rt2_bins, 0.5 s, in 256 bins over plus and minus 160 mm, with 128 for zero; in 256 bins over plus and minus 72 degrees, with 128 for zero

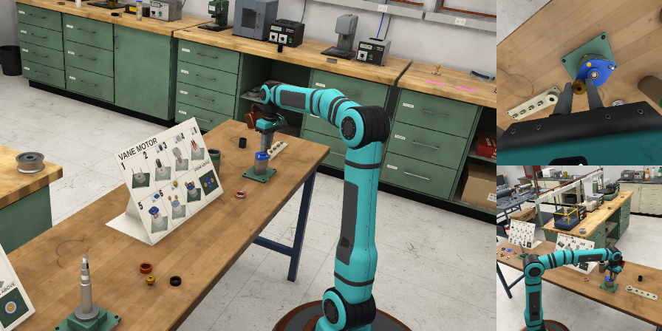R 452 -529 114, 0 0 -100, 52 86 0, 25. Camera 267 1308 924, 12 -89 -44, -98 -18 11

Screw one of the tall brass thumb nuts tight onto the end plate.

0 128 128 129 128 128 24 255
